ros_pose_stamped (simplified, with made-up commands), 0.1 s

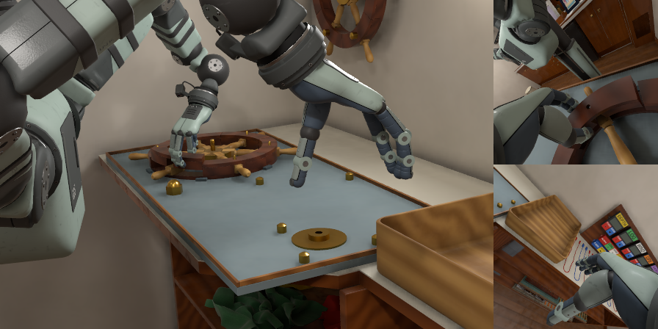R 441 -410 241, 0 1 -100, 100 7 0, 81, tips 13 -10 103, 18 89 104, 3 90 105, -11 90 102. L 309 403 54, -8 6 -100, 58 82 0, 28, tips 13 -17 104, 20 -58 105, 5 -58 105, -8 -36 47. Base. Camera 267 -1051 438, 11 96 -27, 99 -14 -7
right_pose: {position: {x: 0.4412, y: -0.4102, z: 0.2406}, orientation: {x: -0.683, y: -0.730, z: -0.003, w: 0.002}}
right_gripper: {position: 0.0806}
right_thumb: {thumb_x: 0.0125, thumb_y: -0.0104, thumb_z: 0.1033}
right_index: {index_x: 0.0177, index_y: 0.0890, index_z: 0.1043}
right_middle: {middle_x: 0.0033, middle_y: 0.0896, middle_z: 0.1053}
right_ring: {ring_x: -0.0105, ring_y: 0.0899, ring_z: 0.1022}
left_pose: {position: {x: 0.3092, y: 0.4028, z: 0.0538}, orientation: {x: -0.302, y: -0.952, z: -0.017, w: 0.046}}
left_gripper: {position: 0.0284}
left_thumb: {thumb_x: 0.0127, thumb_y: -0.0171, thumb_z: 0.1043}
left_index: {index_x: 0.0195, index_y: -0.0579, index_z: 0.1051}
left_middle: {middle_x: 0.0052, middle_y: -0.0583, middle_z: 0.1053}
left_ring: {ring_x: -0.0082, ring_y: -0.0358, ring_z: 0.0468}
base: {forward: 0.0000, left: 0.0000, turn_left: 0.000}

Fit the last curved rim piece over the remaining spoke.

right_pose: {position: {x: 0.4411, y: -0.4102, z: 0.2407}, orientation: {x: -0.683, y: -0.730, z: -0.003, w: 0.002}}
left_pose: {position: {x: 0.3078, y: 0.4045, z: 0.0509}, orientation: {x: -0.302, y: -0.952, z: -0.013, w: 0.041}}
left_gripper: {position: 0.0134}
left_thumb: {thumb_x: 0.0147, thumb_y: -0.0375, thumb_z: 0.0986}
left_index: {index_x: 0.0188, index_y: -0.0474, index_z: 0.1023}
left_middle: {middle_x: 0.0045, middle_y: -0.0482, middle_z: 0.1015}
left_ring: {ring_x: -0.0082, ring_y: -0.0358, ring_z: 0.0467}
base: {forward: 0.0000, left: -0.0001, turn_left: 0.000}
